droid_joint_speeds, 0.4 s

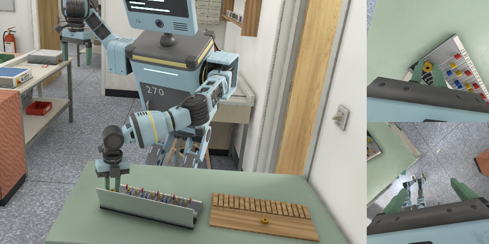R joints 19 134 33 117 137 -86 41, 365 -293 1170, 0 0 -100, 0 -100 0, 110. L joints 107 8 -101 56 -92 74 -82, 611 69 787, 1 0 -100, -75 66 -1, 23. Torso joints 408. Base. Camera 1507 713 1477, -86 -37 -35, -42 90 8

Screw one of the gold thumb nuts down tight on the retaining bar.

[-0.01, 0.00, 0.00, 0.00, 0.00, 0.00, 0.00, 0.00, -0.01, -0.02, 0.00, -0.03, 0.00, 0.01, -2.18, 1.00, 0.000, 0.000, 0.000, 0.000]
